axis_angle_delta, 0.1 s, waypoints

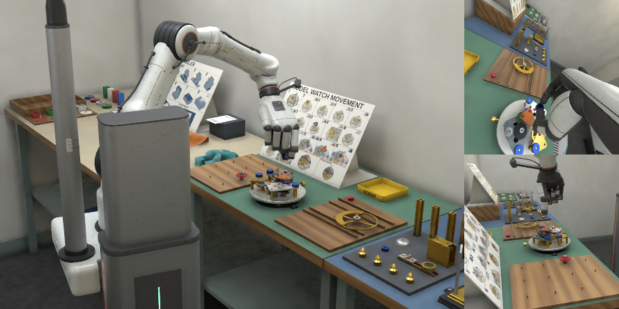R 201 -542 146, -1 0 -100, -100 7 1, 5, tips 24 47 155, 25 84 157, 9 64 89, -14 61 80, -31 59 73. Base. Camera -1591 372 872, 87 -36 -34, -38 -92 0

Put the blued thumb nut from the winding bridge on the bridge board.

position: -9.6 -7.6 -4.6; rotation: 0.05 -0.01 1.00 12.3; gripper: 0.0; thumb: 0.1 0.6 -0.2; index: 0.1 -0.5 -0.3; middle: 0.0 0.0 0.0; ring: 0.0 0.0 0.0; little: 0.1 0.0 0.1
base: 0.0 0.0 0.0
